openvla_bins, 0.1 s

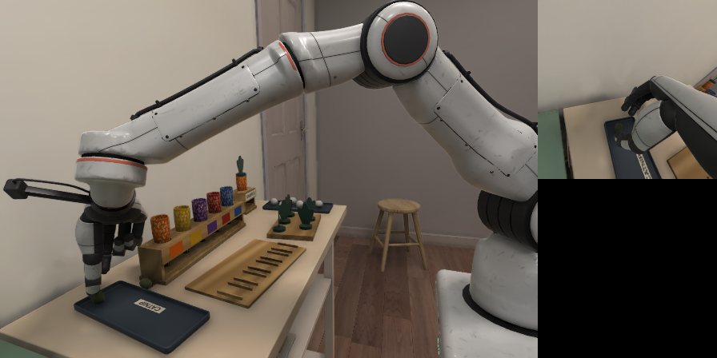R -332 183 592, -19 96 21, -37 -27 89, 53, tips 21 29 177, 34 103 178, 9 103 178, -14 57 94, -30 55 85. Base. Camera 1103, -4 -98 -19

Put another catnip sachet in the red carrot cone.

128 137 130 128 128 128 84 128 133 128 128 123 128 128 123 128 128 128 128 128 128 128 128 128 128
